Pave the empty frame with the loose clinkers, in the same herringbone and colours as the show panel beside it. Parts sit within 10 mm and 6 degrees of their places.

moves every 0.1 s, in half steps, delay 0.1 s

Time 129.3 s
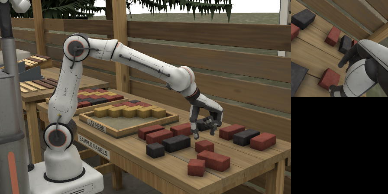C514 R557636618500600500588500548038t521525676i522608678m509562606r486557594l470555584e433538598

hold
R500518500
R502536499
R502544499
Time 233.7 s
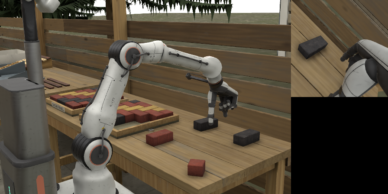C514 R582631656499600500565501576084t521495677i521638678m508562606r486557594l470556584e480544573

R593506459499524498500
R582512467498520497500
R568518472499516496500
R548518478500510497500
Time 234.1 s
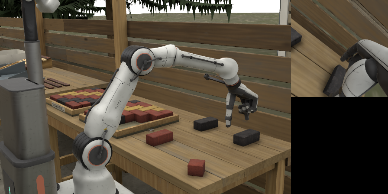C514 R602633648499600500577501564084t521495677i521638678m508562606r486557594l470556584e490550574

R530512487500504497500
R511506495
R502500499
hold
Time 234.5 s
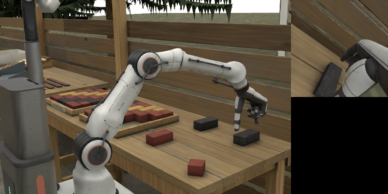C514 R609636644499600500580500561084t521495677i521638678m508562606r486557594l470556584e495553575

hold
hold
hold
R497498500
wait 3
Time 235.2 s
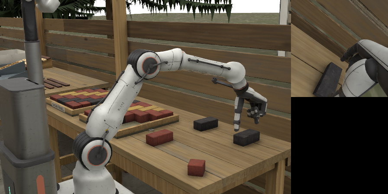C514 R609636644500600500580500561084t521495677i521638678m508562606r486557594l470556584e494553575

R500518500
R502536499
R499544498
R498538497
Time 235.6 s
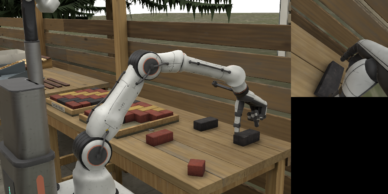C514 R610641645500600500580500561084t521495677i521638678m508562606r486557594l470556584e495553575

R499528498
R499516498
R499506498
hold
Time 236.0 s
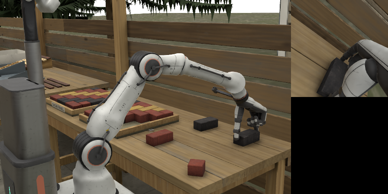C514 R609647644500600500580500561084t521495677i521638678m508562606r486557594l470556584e497554576

hold
Rt500505500i500494500
Rt500510500i500489500
Rt499500500i500488500
Rt500506501i500495501m500500499
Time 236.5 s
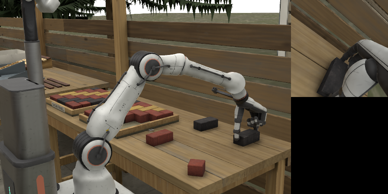C514 R609647644500600500580500561079t522497676i521633678m508562606r486557594l470556584e497554576

Rt501522502i501481502m500500496r499500496l500500497
R497498500t502539501i502468501m500499495l501500496
Rt501543500i502462499m501500495r500500496l501501496
Ri502461498m501500495r500500496l501501496
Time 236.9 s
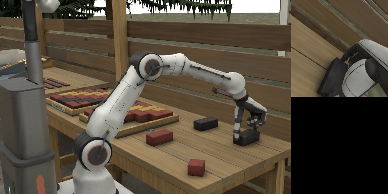C514 R609647644500600500580500561077t521498677i521631678m508562601r486557590l470556581e497554576

Rt502541499m500500496r500501496
Rm500500496r500501496l501501497
Rm500500496r500501496l500501497
R499490498
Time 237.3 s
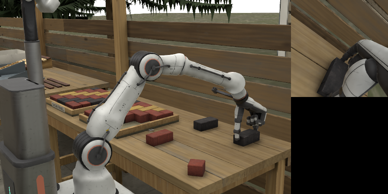C514 R609647645500600500580500561077t521499677i521631678m509562596r486558586l470557577e497554576

R499472498m500500496r500501496l500501497
R499442498m500500496r500501496l500501497
R497408500
R476402507m500501497r499502498l500501498
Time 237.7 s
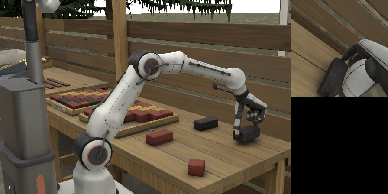C514 R609640645500600500580500561077t521499677i521631678m509562591r486559581l469559574e495553575

R440424522
R411452537
R398478542
R393492543498500501500
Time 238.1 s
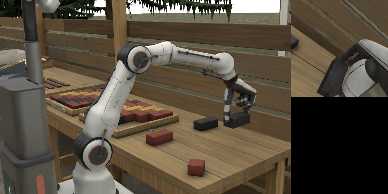C514 R596627650501600501580499560077t522499677i521631678m509563589r486560580l469559572e486547574

R393498543
R395498542
R397498540
R398496542
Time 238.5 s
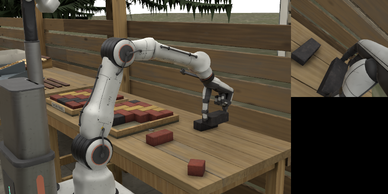C514 R574627660501600500580499560077t522499677i521631678m509563589r486560580l469559572e472541572

R396496543
R398498539
R398498539
R399496541
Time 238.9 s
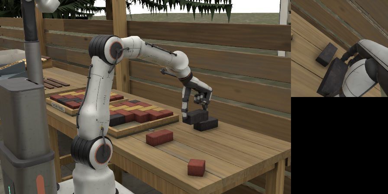C514 R551628670501600500580499560077t522499677i521631678m509563589r486560580l469559572e463538569

R396496543
R397498540
R397498540
R399496541500500500500
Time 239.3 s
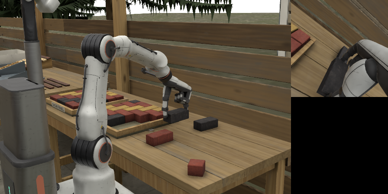C514 R529628680501600500580499560077t522499677i521631678m509563589r486560580l469559572e456537568

R398496539
R398496539t500540499m500501500r500501499
R399496541
R398498542500500503500
